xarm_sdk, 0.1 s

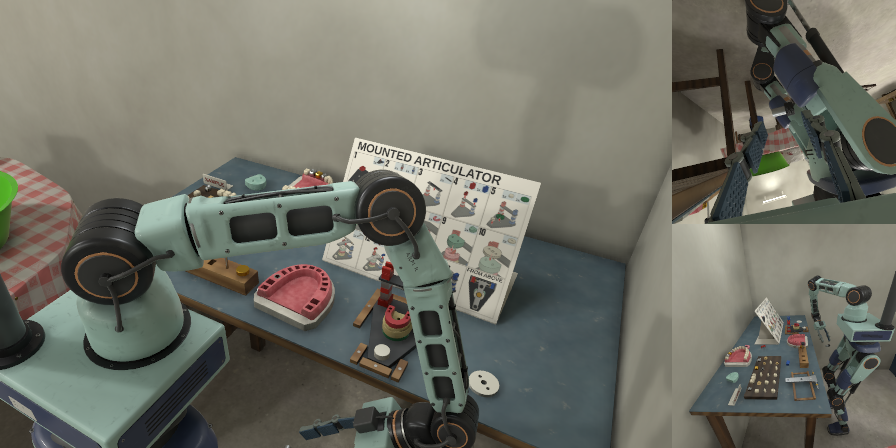R 133 -221 767, -23 80 -55, -96 -28 0, 54. Base. Camera -292 -498 1586, 73 39 -56, 47 -88 1
arm.set_servo_cartesian([133.2, -220.9, 766.5, 179.5, 56.7, -74.3])
arm.set_gripper_position(330)
base.move(0.0, 0.0, 0.0)

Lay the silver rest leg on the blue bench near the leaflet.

arm.set_servo_cartesian([131.0, -213.6, 761.5, 179.5, 56.7, -74.3])
arm.set_gripper_position(293)
base.move(0.1, 0.0, 0.0)
